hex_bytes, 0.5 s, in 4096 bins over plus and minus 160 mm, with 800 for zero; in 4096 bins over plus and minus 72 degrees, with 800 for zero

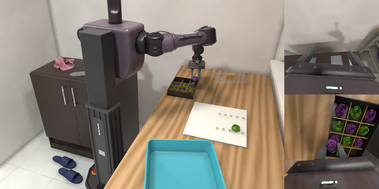R 365 711 1541, 0 100 0, -99 0 11, 35. L -175 576 1886, 22 66 72, 88 18 -44, 110. Base. Camera 809, -1 48 88, 100 2 0

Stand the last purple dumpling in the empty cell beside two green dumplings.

4BCAAD8B37FB7FD803B127FA7F0808800800800000800800800
